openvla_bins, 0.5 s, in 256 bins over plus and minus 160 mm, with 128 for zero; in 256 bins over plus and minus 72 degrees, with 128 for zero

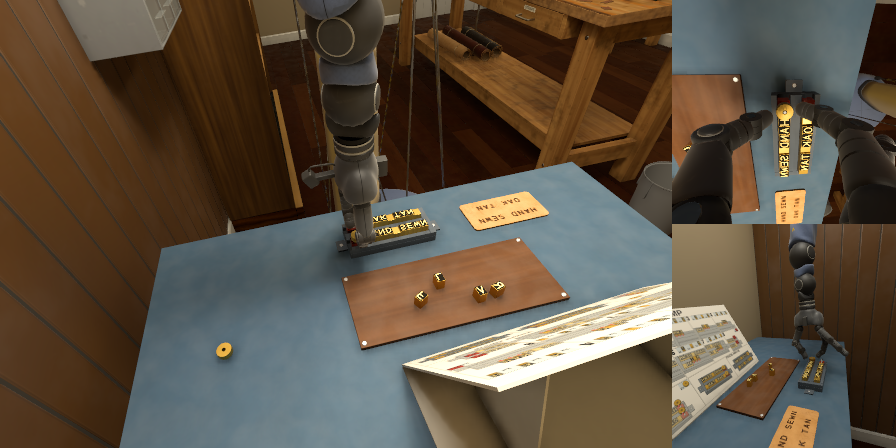R 45 7 675, 10 67 74, -15 -72 67, 78, tips 0 -26 177, 15 24 178, -15 125 156. Base. Camera 528, -10 -73 -68

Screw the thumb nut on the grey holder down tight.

128 128 128 126 124 125 131 128 128 128 128 128 128 128 128 128 128 128 128
